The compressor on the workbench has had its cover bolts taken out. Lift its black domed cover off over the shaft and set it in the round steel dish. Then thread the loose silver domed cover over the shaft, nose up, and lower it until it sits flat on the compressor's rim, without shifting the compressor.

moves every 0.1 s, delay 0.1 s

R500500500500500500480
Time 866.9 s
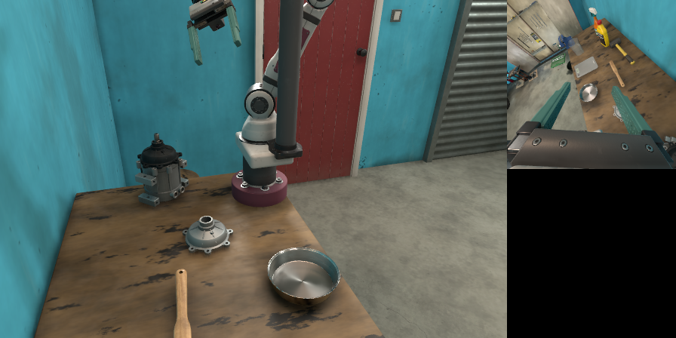C527 R481533441519557420410543509080

R495504501501501501500
R487511502503502502500
R476520505506503503500
R467528509508504505500
R461532514510505507500
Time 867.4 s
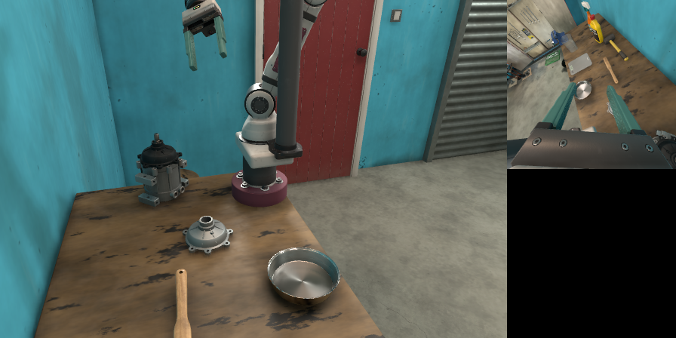C527 R474539443515562423409540514060

R458534518511506507500
R458535522511506507500
R459535526510506508500
R461534530510506508500
R463533534511506507500
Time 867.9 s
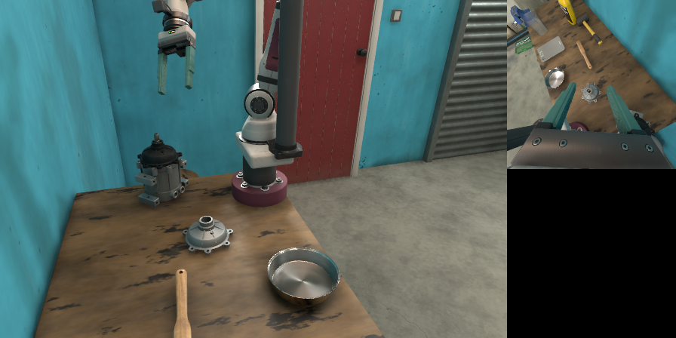C527 R453557453501576434407525528060

R466533537511506507500
R469533538511506507500
R472534540510505507500
R476535541510505506500
R481535537509505506500
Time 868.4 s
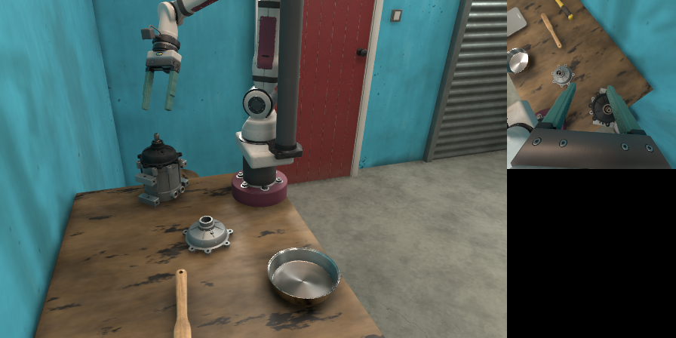C527 R436575473487585448408509539060

R486534531508504505500
R491529523506503503500
R495522513
R498514506
hold
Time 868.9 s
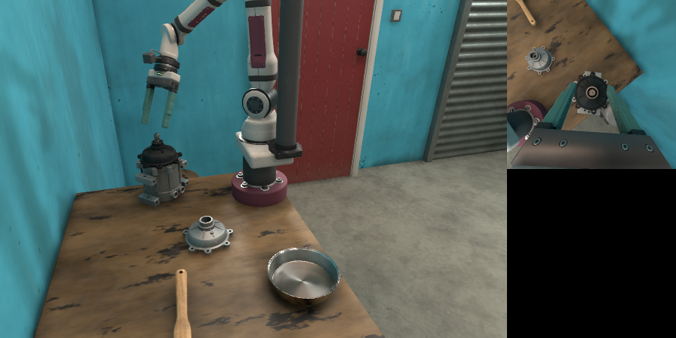C527 R431589484480588457410501544060

hold
R500501500
R499506502500498501500
R498511503500497501500
R499516503501497500500
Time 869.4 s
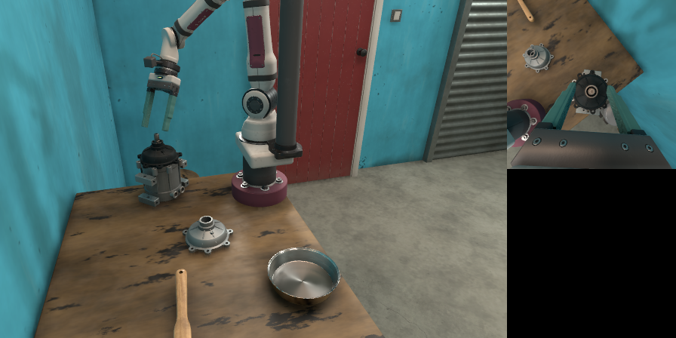C527 R430592485480588457409500542060

R500519502
R500518500500499500500
R500515500500499500500
R500512500
R500510500
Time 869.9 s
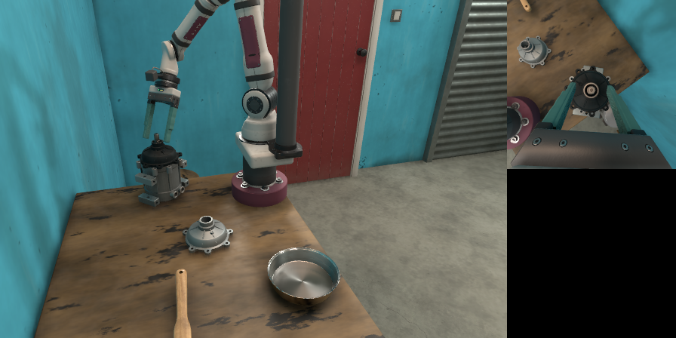C527 R430600486481588457408500540060

R500508500500499500500
R500506500
hold
hold
hold
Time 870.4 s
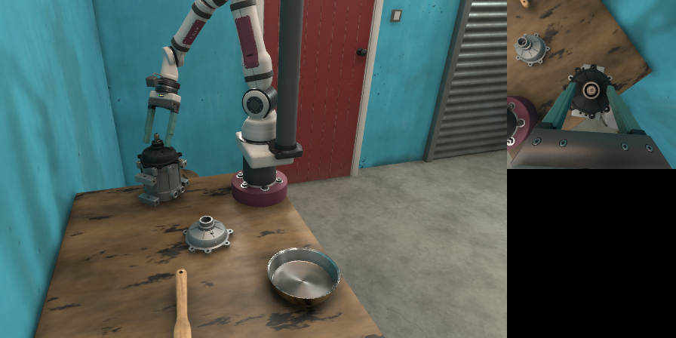C527 R430604486482588456408500539060

R500500500500500500460
R500500500500500500460
R500500500500500500460
R500500500500500500460
R500500500500500501464
hold
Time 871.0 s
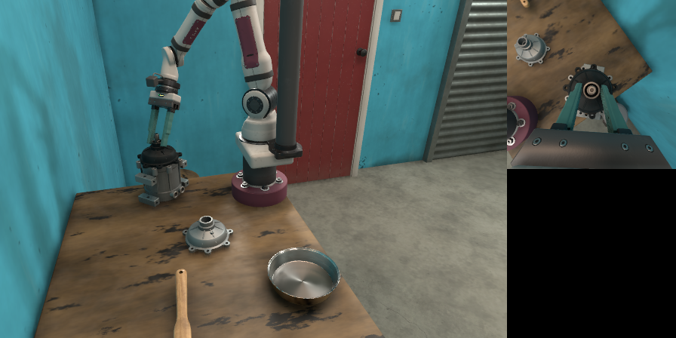C527 R430604486482588456408500539036

R500497500
R500492500
R500484500500500500500
R500477501
R500470501
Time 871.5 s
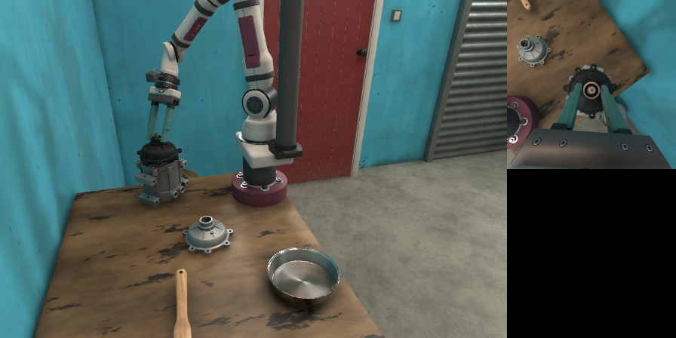C527 R430600486482588457408500539036

R500465500
R500463500
R499462500
R498465491500498501500
R497470474500494501500
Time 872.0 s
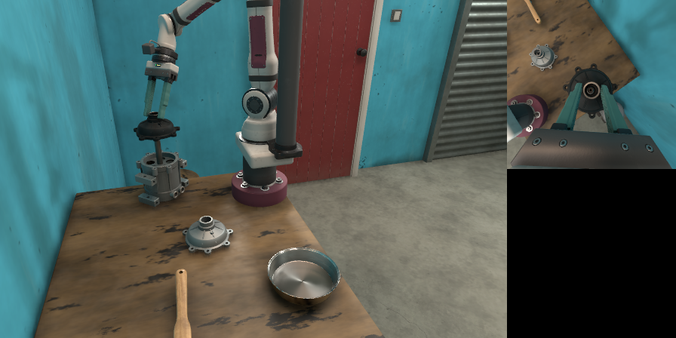C527 R430581486482588457408500539036

R498481459499489500500
R500495449498487500500
R504506444499486500500
R508510443499486500500
R513511444499486500500
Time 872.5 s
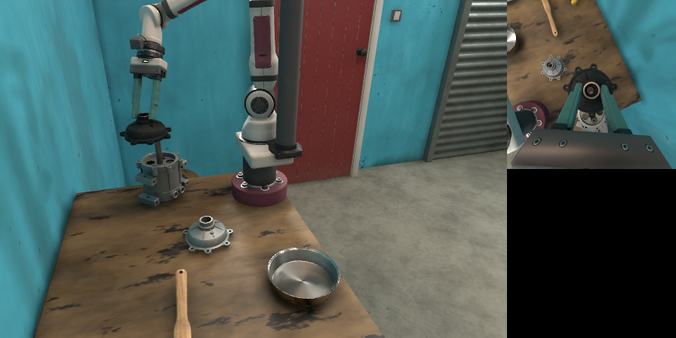C527 R431578462491589455402500519036

R517512446498486500500
R521511447498486500500
R525511449499486500500
R529511451499486500500
R533511453499487499500
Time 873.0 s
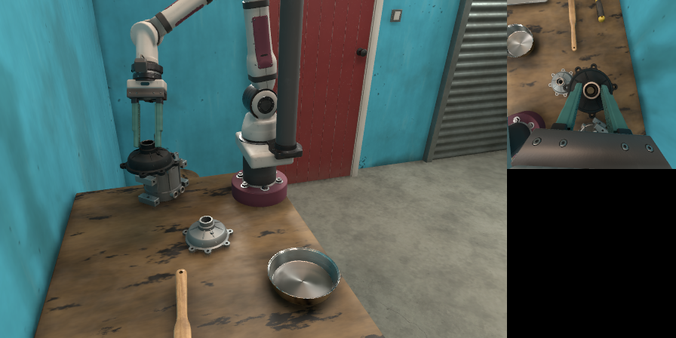C527 R440584437501589454400500496036

R536510455499487499500
R539510458499487500500
R542511461499487500500
R545511464499487499500
R547510467499487499500
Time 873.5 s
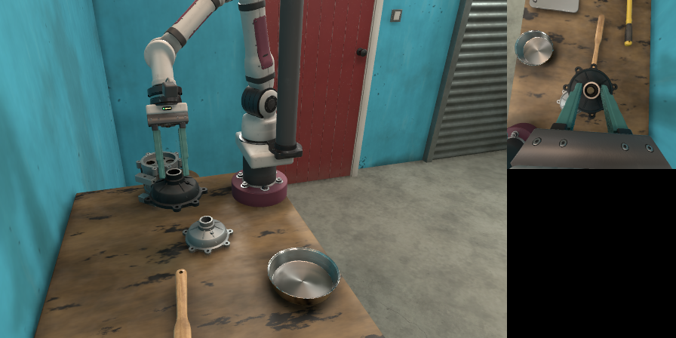C527 R461591411513588455404499471036

R549510470500487499500
R551510474500488499500
R553510477499488499500
R554510481499488499500
R555510484500488499500
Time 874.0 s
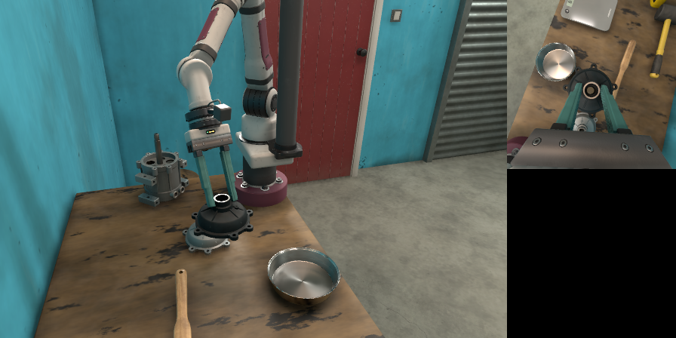C527 R487597397523588459413499451036

R556512488500488499500
R556515492500488499500
R553520495500489500500
R549526498500490500500
R539528501500492499500
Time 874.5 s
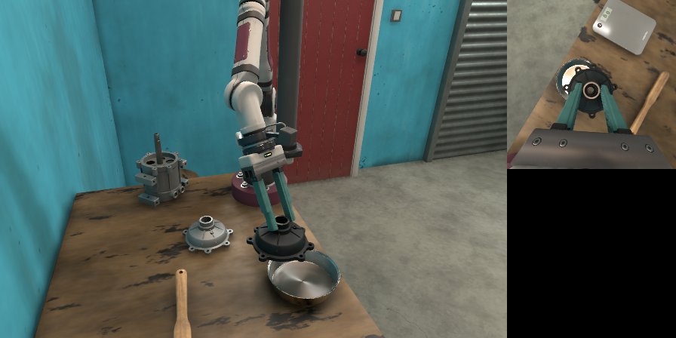C527 R516606392530589465425499434036

R525527502500494499500
R513523502
R506518502
R501512501
R500505501
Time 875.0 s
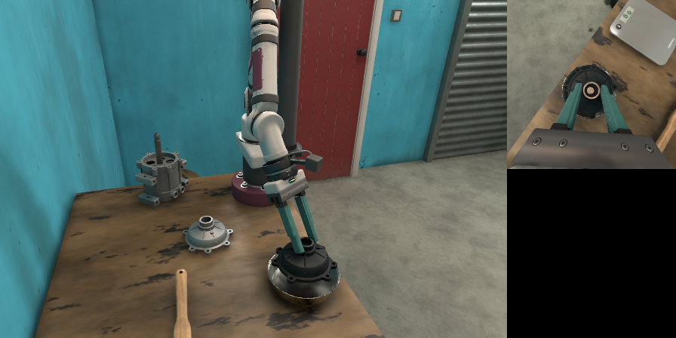C527 R526618392534588467430500429036

hold
hold
hold
R500504500
R500510500
R499511501
